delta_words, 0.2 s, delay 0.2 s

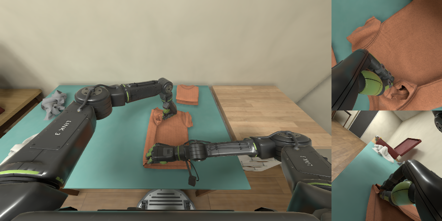R -71 540 168, -57 82 2, -82 -57 3, 0, tips 14 38 126, 20 52 126, 4 51 126, -12 47 122, -27 49 109. L -7 535 422, -48 88 -2, -88 -48 -3, 0, tips 14 -42 124, 21 -48 125, 4 -50 125, -13 -47 122, -28 -49 109. Base. Head 0 48. Camera 1369, 0 74 67, 100 0 0

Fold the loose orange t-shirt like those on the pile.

R left 1 tipaway 0t503522492i500488496m501493497r500500500l500500500 L left 1 tipaway 0t503483493i499509497m501505497r500500500l500500500 B500500500 E501500
